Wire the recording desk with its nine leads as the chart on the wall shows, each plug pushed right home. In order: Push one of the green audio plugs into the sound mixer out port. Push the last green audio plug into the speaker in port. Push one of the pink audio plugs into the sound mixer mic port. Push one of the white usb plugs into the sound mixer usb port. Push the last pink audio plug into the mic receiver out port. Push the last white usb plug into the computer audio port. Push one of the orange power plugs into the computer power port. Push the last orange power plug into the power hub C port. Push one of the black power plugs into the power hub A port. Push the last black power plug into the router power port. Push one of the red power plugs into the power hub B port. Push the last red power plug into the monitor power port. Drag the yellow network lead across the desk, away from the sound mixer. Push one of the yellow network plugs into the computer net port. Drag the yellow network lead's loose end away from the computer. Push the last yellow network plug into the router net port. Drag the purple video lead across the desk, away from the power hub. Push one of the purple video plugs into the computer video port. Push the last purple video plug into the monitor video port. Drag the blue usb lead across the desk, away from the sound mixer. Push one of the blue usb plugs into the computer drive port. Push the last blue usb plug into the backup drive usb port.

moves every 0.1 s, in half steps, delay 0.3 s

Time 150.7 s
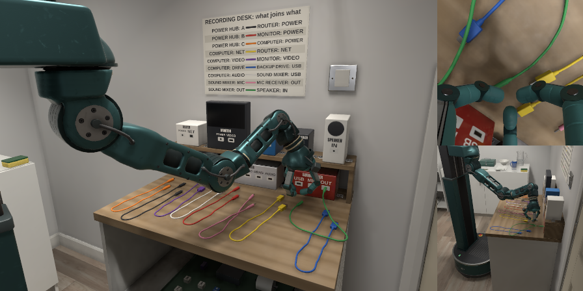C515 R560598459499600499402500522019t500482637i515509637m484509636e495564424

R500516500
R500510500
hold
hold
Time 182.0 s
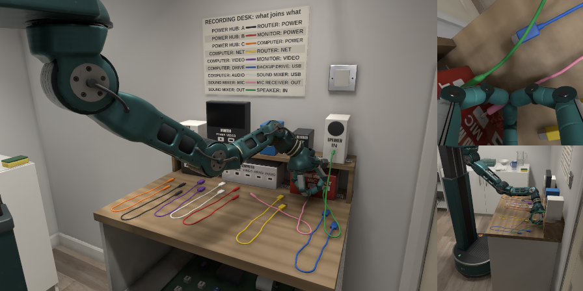C515 R571600464525597495403525501005t500489637i508505636m490506638e491553424

R503488507509498493500
R503488507509498493500
hold
hold
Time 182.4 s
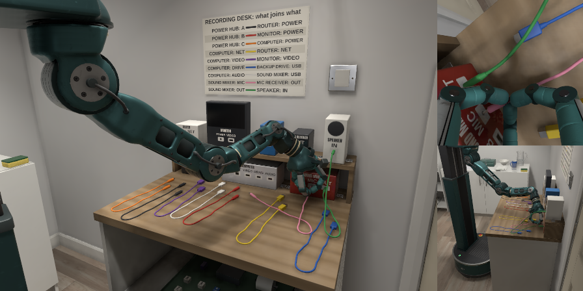C515 R571598464528596499404528500004t500489638i508505634m490506639e489556421

R502496504503500499500
hold
hold
R503496507
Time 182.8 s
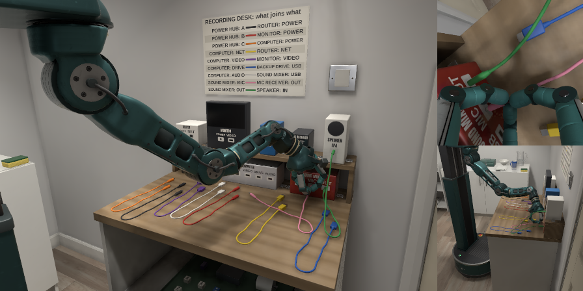C515 R572598465529596501404529500004t500489638i507504634m490506639e489557421

R504496509
R506494513
R507494516
hold
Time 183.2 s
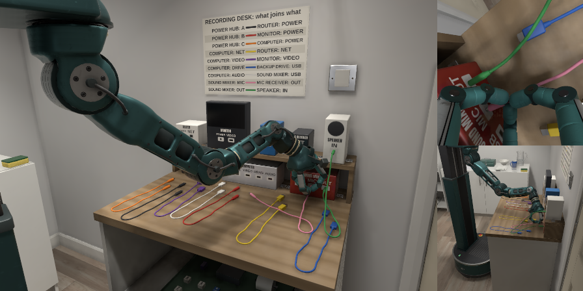C515 R572598465529596502404529500004t500489637i507504634m490506639e489557421

hold
hold
hold
R505492515
R504492516
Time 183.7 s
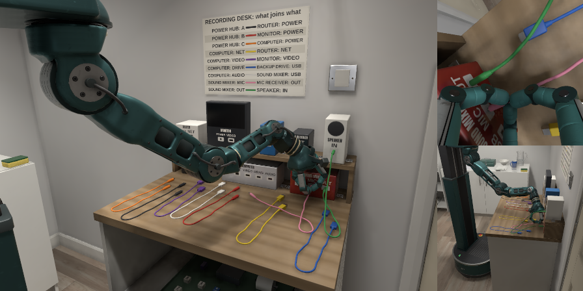C515 R572598465529596501404529501004t500489637i507504634m490506639e490556422

R505490519
R506490522
R507492520
R503498514
R503496514
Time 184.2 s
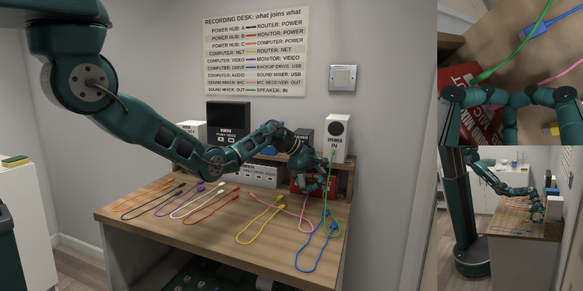C515 R572597465529596501404529501004t500489637i508504634m490506639e490556422

R503494514
hold
hold
R501494510
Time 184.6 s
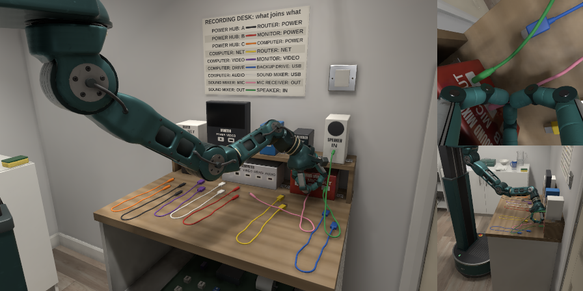C515 R573597466529596502404529501004t500489638i507504633m490506639e490555422

R499494506
R498494503
R497494501
R496494500
R497494501
